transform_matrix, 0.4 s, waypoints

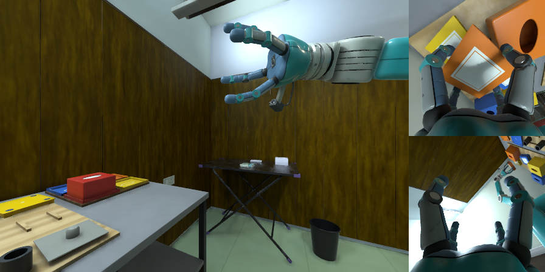R 449 -47 374, 0 100 0, -100 1 10, 119, tips 0 -67 124, 66 0 124, 0 66 125, -66 0 125. L 133 796 119, 0 -8 -100, 99 -13 1, 102, tips 0 59 124, 56 0 124, 0 -56 123, -55 0 124. Base. Head 0 0. Camera 167 0 244, 100 0 0, 0 -100 0
right matrix: -0.096 -0.995 0.005 0.449 -0.004 0.005 1.000 -0.047 -0.995 0.096 -0.005 0.374; gripper: 0.119; thumb: 0.000 -0.067 0.124; index: 0.066 0.000 0.124; middle: 0.000 0.066 0.125; ring: -0.066 0.000 0.125
left matrix: 0.133 0.991 0.003 0.133 0.988 -0.132 -0.085 0.796 -0.083 0.015 -0.996 0.119; gripper: 0.102; thumb: 0.000 0.059 0.124; index: 0.056 0.000 0.124; middle: 0.000 -0.056 0.123; ring: -0.055 0.000 0.124
base: 0.000 0.000 0.000
head: 0.001 0.002

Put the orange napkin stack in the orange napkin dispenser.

right matrix: -0.099 -0.995 0.007 0.449 -0.007 0.008 1.000 -0.046 -0.995 0.099 -0.008 0.374; gripper: 0.126; thumb: 0.000 -0.070 0.123; index: 0.070 0.000 0.122; middle: 0.000 0.069 0.123; ring: -0.070 0.000 0.123
left matrix: -0.143 0.990 0.003 0.188 0.933 0.136 -0.334 0.661 -0.331 -0.045 -0.942 0.164; gripper: 0.087; thumb: 0.000 0.051 0.125; index: 0.040 0.000 0.124; middle: 0.000 -0.038 0.123; ring: -0.040 0.000 0.124
base: 0.000 0.000 0.001
